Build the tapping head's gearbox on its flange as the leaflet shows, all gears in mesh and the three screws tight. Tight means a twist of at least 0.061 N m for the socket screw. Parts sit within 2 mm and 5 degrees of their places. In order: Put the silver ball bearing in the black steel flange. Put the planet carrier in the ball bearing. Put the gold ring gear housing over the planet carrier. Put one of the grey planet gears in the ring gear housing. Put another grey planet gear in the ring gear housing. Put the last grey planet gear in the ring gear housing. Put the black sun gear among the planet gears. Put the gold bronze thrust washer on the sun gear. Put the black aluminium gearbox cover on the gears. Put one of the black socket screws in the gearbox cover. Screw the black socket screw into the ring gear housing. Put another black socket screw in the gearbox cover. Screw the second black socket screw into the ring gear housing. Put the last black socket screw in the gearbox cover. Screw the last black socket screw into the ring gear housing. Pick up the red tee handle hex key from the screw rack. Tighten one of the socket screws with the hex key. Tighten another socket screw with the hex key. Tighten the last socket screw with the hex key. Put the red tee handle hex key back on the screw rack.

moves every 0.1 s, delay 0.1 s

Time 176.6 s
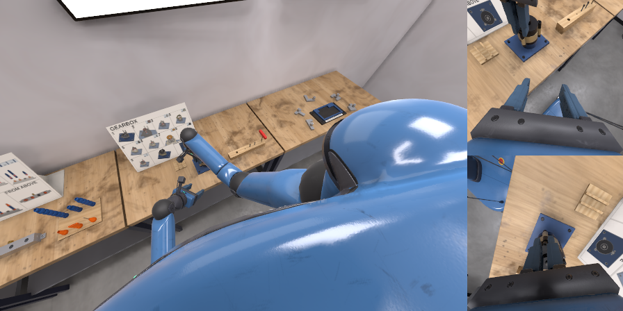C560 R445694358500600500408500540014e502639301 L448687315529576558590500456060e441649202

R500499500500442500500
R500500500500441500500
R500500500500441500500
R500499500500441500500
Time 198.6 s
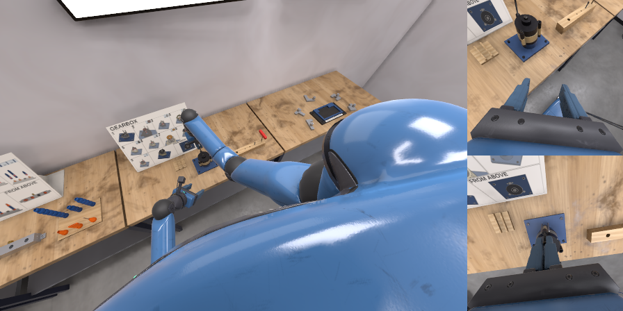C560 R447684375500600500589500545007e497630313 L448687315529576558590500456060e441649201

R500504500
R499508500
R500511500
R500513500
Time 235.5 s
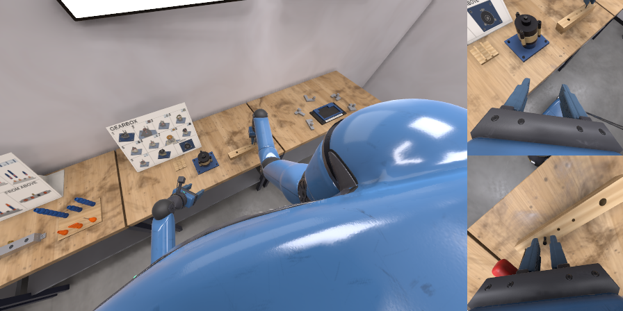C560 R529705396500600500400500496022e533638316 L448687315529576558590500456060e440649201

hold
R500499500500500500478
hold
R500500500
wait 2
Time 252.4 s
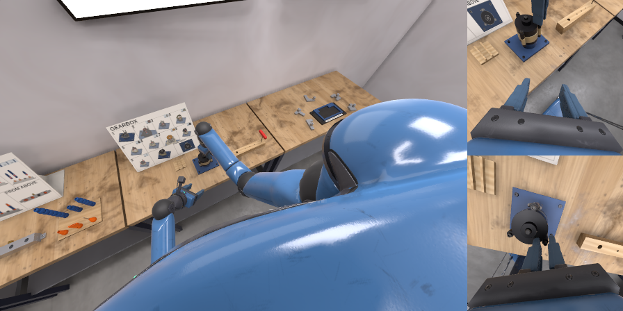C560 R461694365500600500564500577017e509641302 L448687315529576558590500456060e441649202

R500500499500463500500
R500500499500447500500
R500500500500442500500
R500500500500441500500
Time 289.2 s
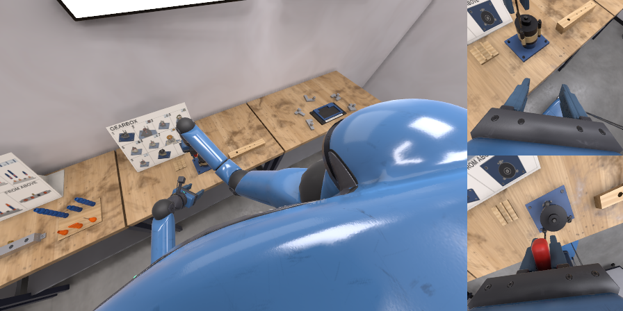C560 R446680358500600500597500523021e501638303 L448687315529576558590500456060e441649202

hold
hold
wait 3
R500503499
R501506499
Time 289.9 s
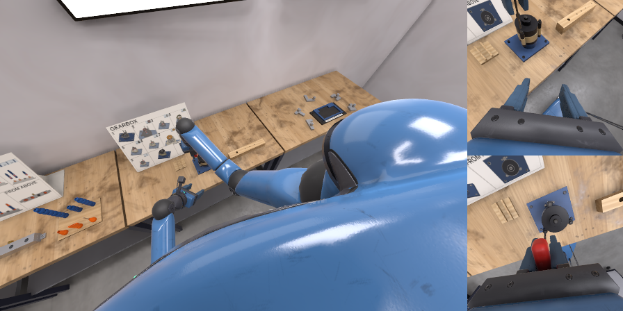C560 R445680358500600500597500526021e501638303 L448687315529576558590500456060e441649202

R501507500
R500506500
hold
hold
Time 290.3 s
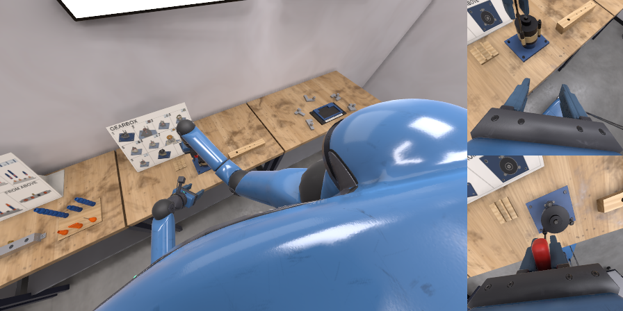C560 R445682358500600500597500526022e501638303 L448687315529576558590500456060e440649202

hold
R500503500500519500500
R500503500500539500500
R500503500500547500500
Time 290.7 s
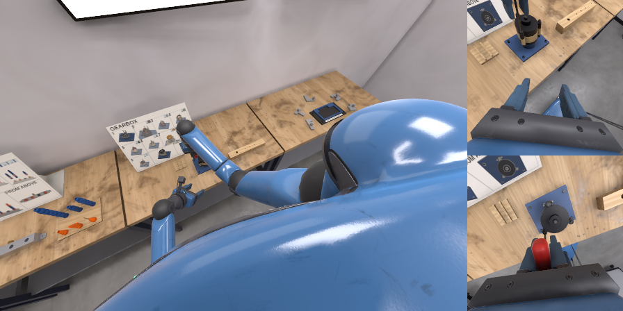C560 R445682358500600500599500514021e501638303 L448687315529576558590500456060e440649202

R500502500500548500500
R500501500500547500500
R500501500500544500500
R500501500500528500500
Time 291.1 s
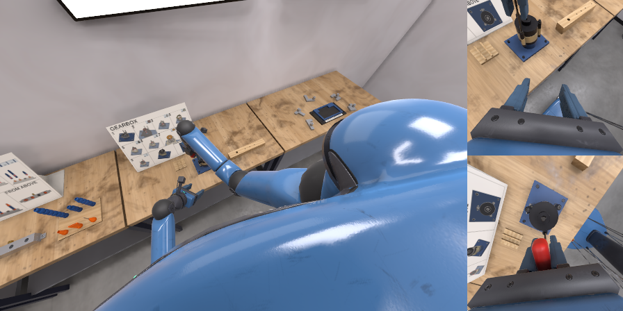C560 R445683358500600500584500446021e501638302 L448687315529576558590500456060e440649202

hold
hold
R500501500500500501500
hold
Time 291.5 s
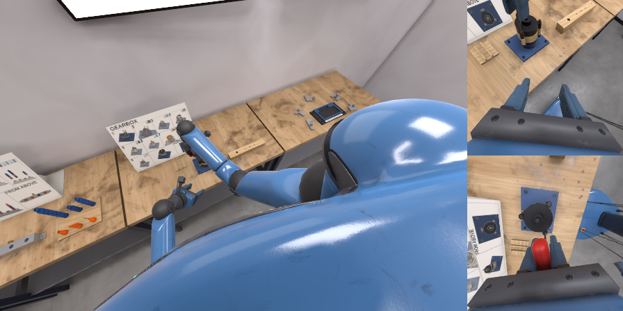C560 R445683358500600500568500427021e501638302 L448687315529576558590500456060e440649202

hold
R499501500500521500500
R499501500500542500500
R500501500500549500500
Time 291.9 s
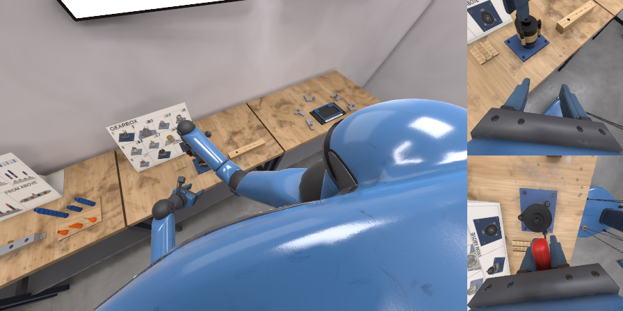C560 R445683358500600500558500419021e501638302 L448687315529576558590500456060e440649202

R500501500500550500500
R500501500500550500500
R499501500500550500500
R499501500500550500500
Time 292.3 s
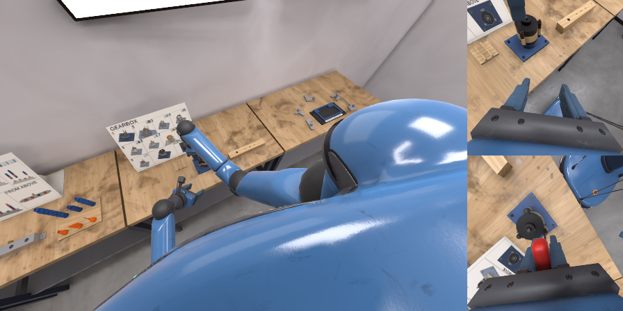C560 R445683358500600500487500401021e501638302 L448687315529576558590500456060e440649202

R500501500500550501500
R500501500500550501500
R499501500500550500500
R499501500500550500500
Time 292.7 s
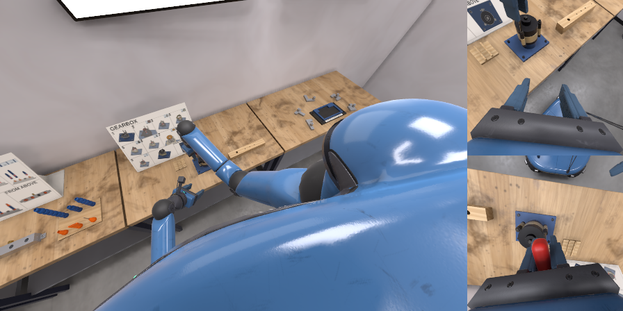C560 R445683358500600500422500438021e501638302 L448687315529576558590500456060e440649202

R499501500500550500500
R500501500500550500500
R500501500500547500500
R500501500500530500500
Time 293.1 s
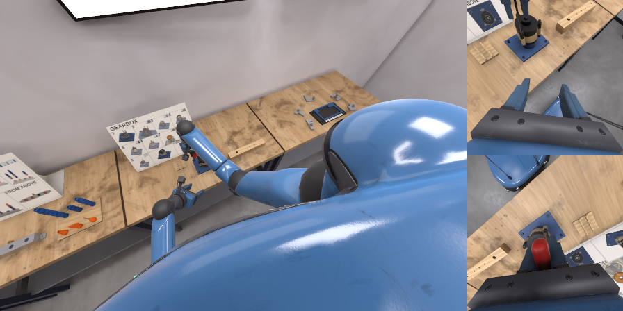C560 R445683358501600500400501499021e501638302 L448687315529576558590500456060e440649202

hold
R500501500500503500500
hold
hold
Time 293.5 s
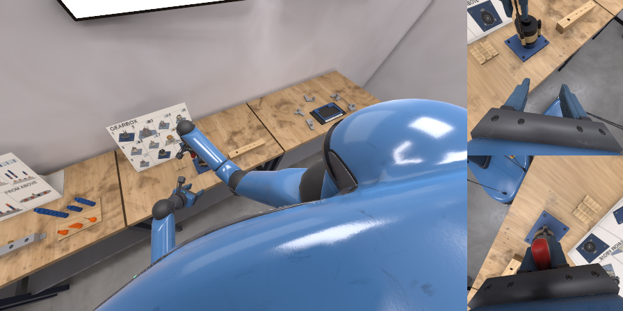C560 R445683358500600500406500533022e501638302 L448687315529576558590500456060e440649202

R500500500500493500500
R500499500500486500500
R500499500500489500500
hold
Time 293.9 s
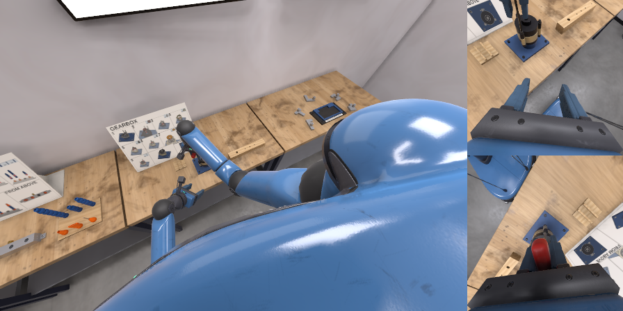C560 R445683358500600500403500524022e501638302 L448687315529576558590500456060e441649202

hold
R500495500
R500490501500497500500
R500489504500480500500
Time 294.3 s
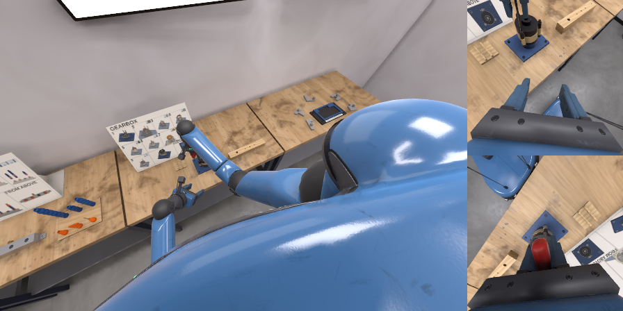C560 R445682358500600500402500520022e501638302 L448687315529576558590500456060e441649202

R500491507500462500500
R500493508500453500500
R501496508500450500500
R501499508500450500500
